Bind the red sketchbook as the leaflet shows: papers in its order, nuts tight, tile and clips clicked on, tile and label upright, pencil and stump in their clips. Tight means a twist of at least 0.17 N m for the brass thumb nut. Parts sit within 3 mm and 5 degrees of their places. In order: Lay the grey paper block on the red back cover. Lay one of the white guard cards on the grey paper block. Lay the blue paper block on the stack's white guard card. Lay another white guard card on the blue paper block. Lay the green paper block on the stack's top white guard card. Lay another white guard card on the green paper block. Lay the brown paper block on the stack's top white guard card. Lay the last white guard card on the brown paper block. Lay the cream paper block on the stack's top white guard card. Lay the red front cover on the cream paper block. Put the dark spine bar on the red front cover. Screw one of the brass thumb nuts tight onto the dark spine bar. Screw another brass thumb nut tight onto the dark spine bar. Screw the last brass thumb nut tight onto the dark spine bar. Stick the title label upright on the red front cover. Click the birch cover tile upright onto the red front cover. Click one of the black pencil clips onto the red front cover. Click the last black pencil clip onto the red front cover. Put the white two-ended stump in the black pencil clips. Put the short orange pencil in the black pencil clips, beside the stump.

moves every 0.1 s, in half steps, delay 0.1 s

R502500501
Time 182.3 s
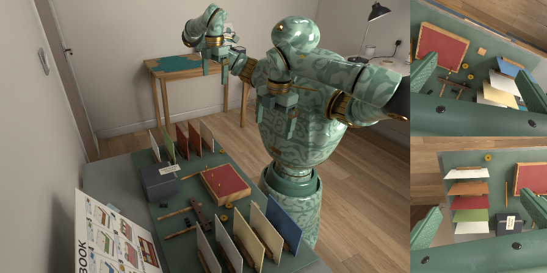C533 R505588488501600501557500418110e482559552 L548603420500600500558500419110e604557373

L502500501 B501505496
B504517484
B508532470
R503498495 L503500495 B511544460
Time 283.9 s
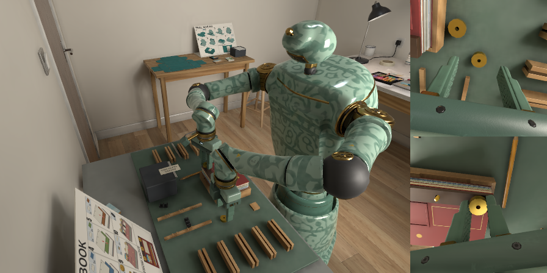C533 R497655437499600502446498584022e488608508 L510663390499600501541501409055e567587348

R501500503497612501500
R502500501500612500500
R502500501500612500500
R502500501500612500500
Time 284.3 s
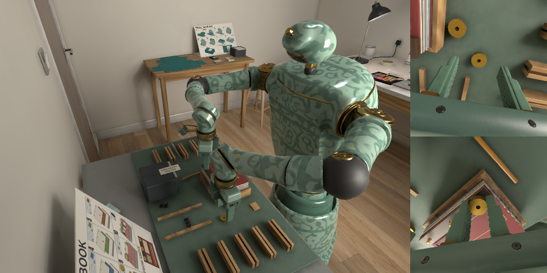C533 R497655437499600502517498599022e487602509 L510663390499600501541501409055e567587348

R504500502498610499500
R504500502498612499500e500472500
R505500503498612499500
R505500503498612499500
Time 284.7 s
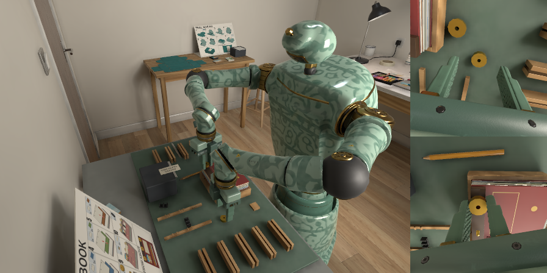C533 R496655437499600502585500553022e487595509 L510663390500600501541501409055e567587348

R505500503499610497500
R508500502499612497500
R508500502501612498500
R510502503499612497500
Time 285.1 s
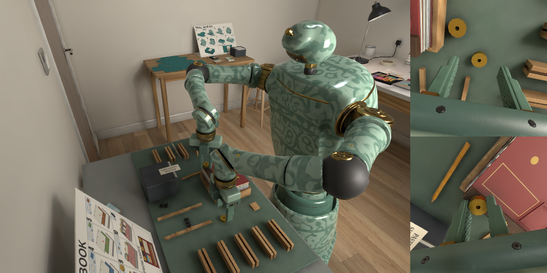C533 R496655437498600502592502462022e488585507 L510663390500600501541501409055e567587348

R511502501499612497500
R511502501499612497500
R511502501499612497500
R512502499499610497500
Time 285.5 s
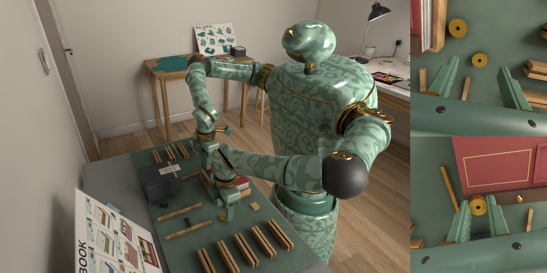C533 R495655438498600502532503405022e490577505 L510663390500600501541501409055e567587349

R512502499497610496500
R512502497497612496500
R512502497497612496500
R512502497499586497500
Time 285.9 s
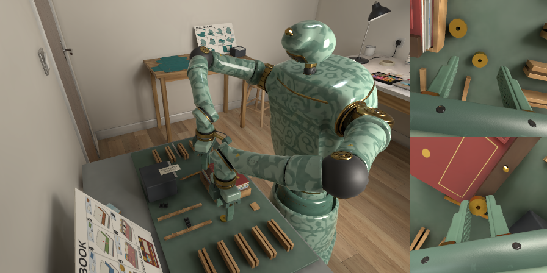C533 R495655438498600502451501413022e494568503 L510663390500600501541501409055e567587349

R511502496499542497500
hold
hold
R511502496499490497512
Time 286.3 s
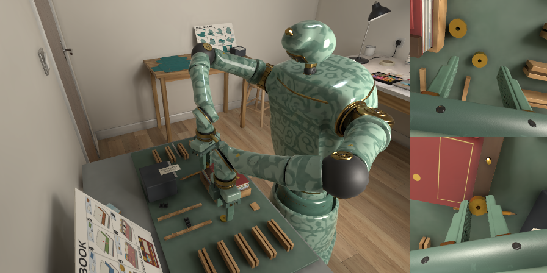C533 R495655438498600503435501424022e495567502 L510663390500600501541501409055e567587348

R511500496499450497500
R504496502500406500500
R500494504500384500500
R499496502500380500500
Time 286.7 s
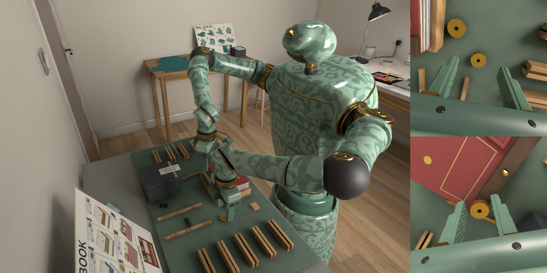C533 R496655438499600502477502403034e493570503 L510663390499600501542501409055e567587348

R500500500500380500500
R500500500500382500500
R500500500502382501500
R500500500502382501500
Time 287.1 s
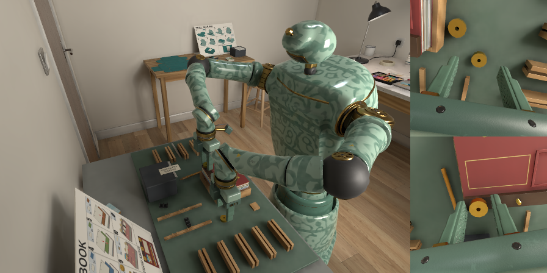C533 R496655438499600502571502429034e489582507 L510663390499600501541501409055e567587348

R502500501500382500500
R501498503500382500500
R499498502501382503500
R500500500501380503500
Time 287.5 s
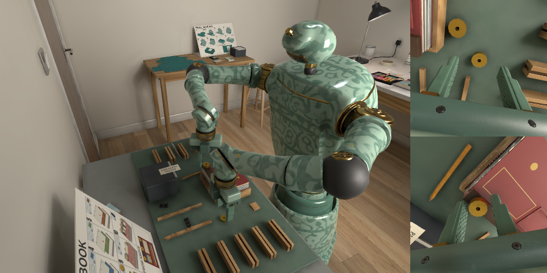C533 R496654438499600502599501511034e488590509 L510663390499600501541501409055e567587348

R502500501502380501500
R501500503502382501500
R499500502500382500500
R500500500500382500500
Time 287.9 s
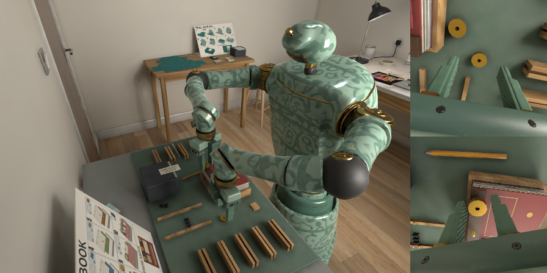C533 R496655438499600502554499584034e487598509 L510663390499600501541501409055e567587348

R500500500502382501500
R502500501502382501500e504542497
R502500501500382500500
R501500503500380500500
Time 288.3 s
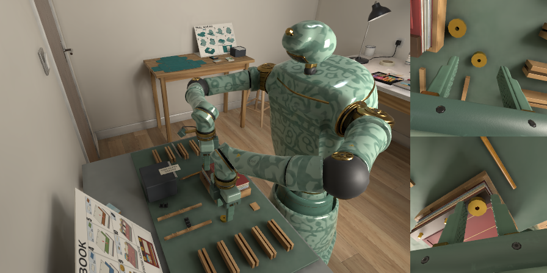C533 R496655438500600502468498595034e488606509 L510663390499600501541501409055e567587348

R499500502499380502500
R500500500499380502500
R502500501502382501500e511540492
R502500501502398501466
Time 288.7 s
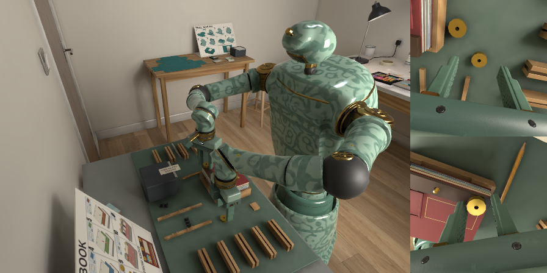C533 R496655438499600502406499533034e490615508 L510663390499600501541501409055e567587348

R500500500500482500500
R500500500500570500500
R502498501500612500500
R500498500500622500500e490464506
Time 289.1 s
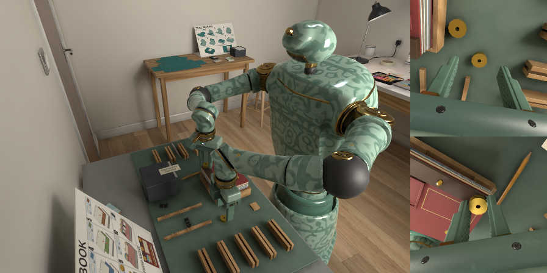C533 R496655438500600502412499548024e489614508 L510663390499600501541501409055e567587349

R500498500500620500500
R500498500499620502500
R500498500499620502500
R499498502498620499500
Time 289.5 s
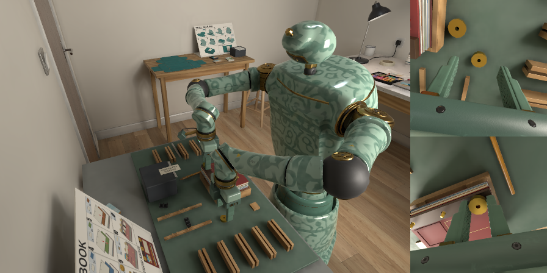C533 R497655437499600502494498600024e488603508 L510663390499600501541501409055e567587348

R499498502498620499500
R501498503500620500500e499466502
R501498503500622500500
R501498503500620500500
